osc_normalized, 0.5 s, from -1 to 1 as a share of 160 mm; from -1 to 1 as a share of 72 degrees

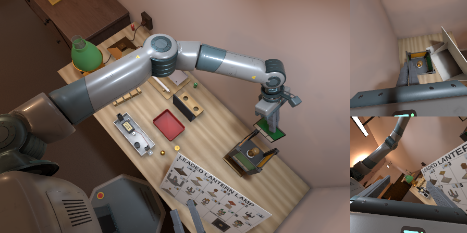R 366 -84 1093, 13 99 4, 51 -3 -86, 128. L 803 10 1143, 13 -50 -85, -97 -26 0, 4. Base. Camera 334 -27 1927, 19 29 -94, 89 -46 3

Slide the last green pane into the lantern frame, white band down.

[-0.001, 0.003, 0.000, 0.000, 0.000, 0.000, -1.00, 0.032, -0.132, -0.023, -0.007, 0.000, -0.007, 0.99, 0.000, 0.000, 0.000]
